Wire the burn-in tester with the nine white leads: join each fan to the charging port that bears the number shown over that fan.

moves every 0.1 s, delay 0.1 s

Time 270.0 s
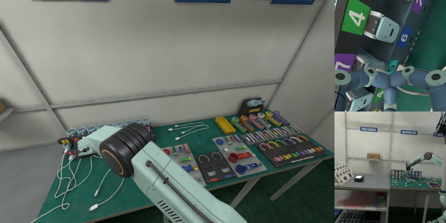C536 R412660383499575566503566425001t500492631i506502633m491505632e476565304

R500501500501500500500t500506496i486493489m512493490
R501501500502500500500t500500498i495498494m505497495
R501500499504500500500t500494501i505504498m497502499
R501500499506500500500t500492502i508506500m495503500
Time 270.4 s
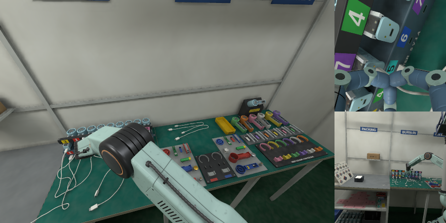C536 R412660383499574568503568426001t500491631i506502633m491505632e476565303

R500500498508500500500i509507501m494504501
R500500497509500501500t500494501i508506501m493505501
R500499496509500501500t500493500i507505500m493504500
R501498495507500500500i505503500
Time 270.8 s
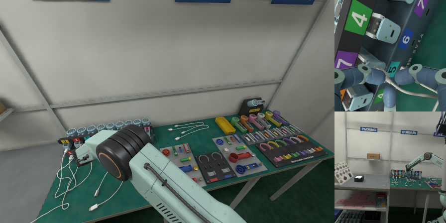C536 R413660382498566575503575434017t500483633i515508632m485508632e474565302

R501497492505500500500
R501496490503500500500m499501500
R502494490502500500500
R503494491
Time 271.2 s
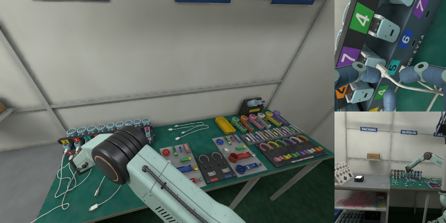C536 R413658379498560580503580440028t500478632i519511632m480511632e474564299

R502496494
hold
hold
hold
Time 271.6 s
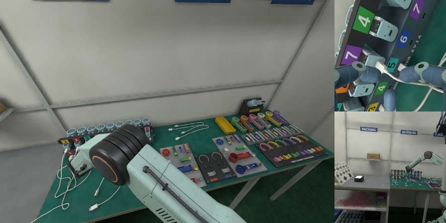C536 R414657376498559581503581441029t500478632i519511632m481511632e474561298

hold
R501493496499501501500
R504486493499504502500
R512484493498510504500
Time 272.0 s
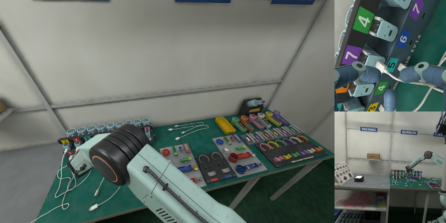C536 R414656376498560580502580440029t500478632i519511632m481511632e475560297

R521487496497516507500
R529492500496524510500
R535499503495529512500
R537505503495533513500
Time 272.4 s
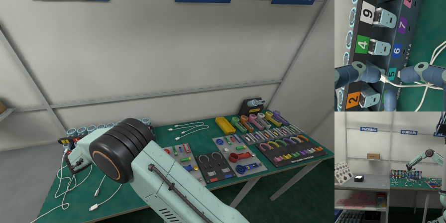C536 R423650374511563577479577440029t500478632i519511632m481511632e477555297

R538509502495535513500
R536511499495536512500
R534512496495536511500
R531512492496536510500
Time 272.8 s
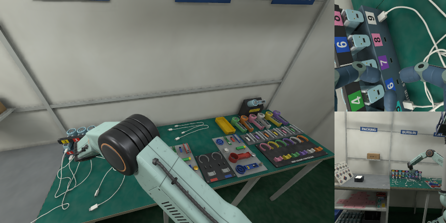C536 R439653374533572561438565457029t500478632i519511632m481511632e480556301

R528511489496536509500
R524510486495536509500
R521509484495537508500
R516507483494537507500
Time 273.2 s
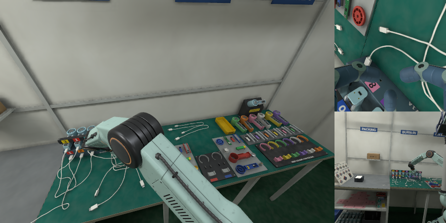C536 R452658368548581533415552495029t500478632i519511632m481511632e482558306

R512506481493537506500
R508503480493537505500
R504501479492537505500
R500500479491536504500
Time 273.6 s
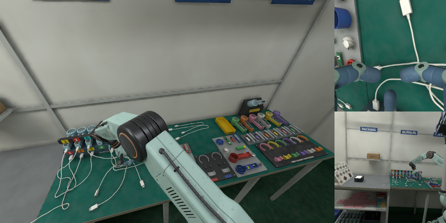C536 R458661359549587498420546538029t500478632i519511632m481511632e485561312

R498500480491533503500
R497501482491528502500
R498503484492522501500
R500507487495514501500
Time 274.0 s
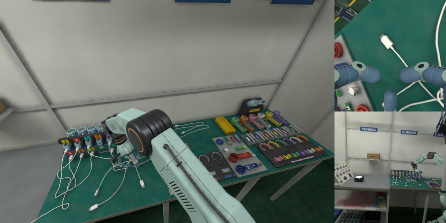C536 R457661349535587466444549567029t500478632i519511632m481511632e488563317

R502510490497508501500
R502507494
hold
hold
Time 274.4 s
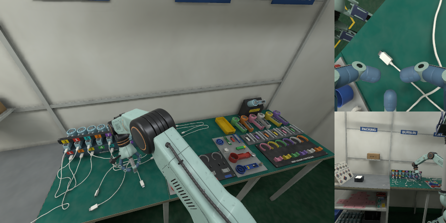C536 R457664345529585456454552572029t500478632i519511632m481511632e489564318

hold
R503504499t500503499i497498499m502498499
R506509497500501500500t500511495i487492492m513492492
R508515495500502499500t500503499i496498498m503498498
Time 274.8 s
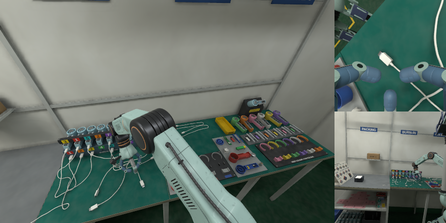C536 R458665344529585456454552572026t500479632i518511632m481511632e490564318

R510519494500503500500t500510494i487492491m513493491
R512523493499503500500t500496503i504502504m496502504
R513525492499502500500t500503499i495497498m505497498
R510523493500502500500t500495504i507504506m493504506
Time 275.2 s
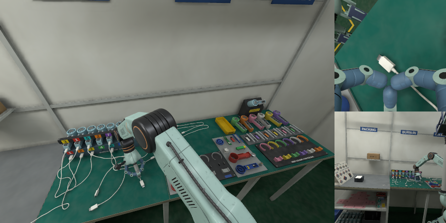C536 R462674341527585454457553573009t500485629i510506628m489506628e490565320

R507520494
R504515497t500497503m495503504
R501509498
R500504499
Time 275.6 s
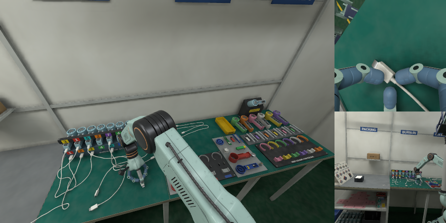C536 R465682339526585454458553574018t500482632i515507632m485508632e490568321

Ri502502501m499502501
Ri502503502
Rm499502502
Ri502504503m499503502
R501501498
R501500498i503504503m499503502
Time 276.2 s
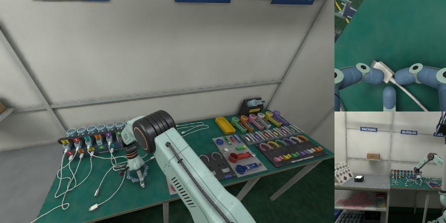C536 R465682339526585455458552574018t500482633i514507632m485508632e490567321

Ri503504502
R500502499
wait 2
Rt500505500i497498501m503498501
Rm504497501
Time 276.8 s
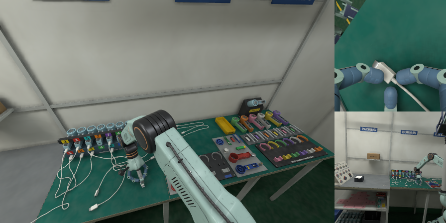C536 R465681339526585455458553574019t500482633i515509632m485509632e490567321

Rt500505500i496497500m504497500
Rt500505500i495497500m505497500
R501502499t500505500i495498500m505497500
Rt500505500i495498500m505498500
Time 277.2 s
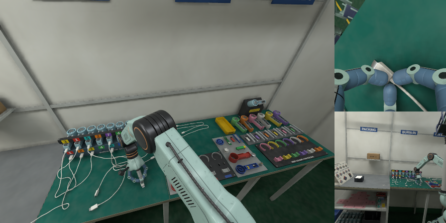C536 R465682339526585454458553574008t500489633i511506633m489506633e490567321

Rt500501499i497499498m503499498
Rt500502497i494497495m505497495
hold
R501501499t500502499
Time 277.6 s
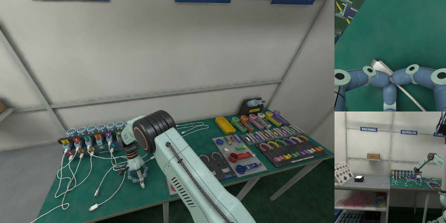C536 R465682339526585454458553574005t500491631i510505633m491505632e490567321

Rt500502500m505498497
R500499500t500502499i495498497m505498497
R499497502t500503499
R497495505i494497496m506497496
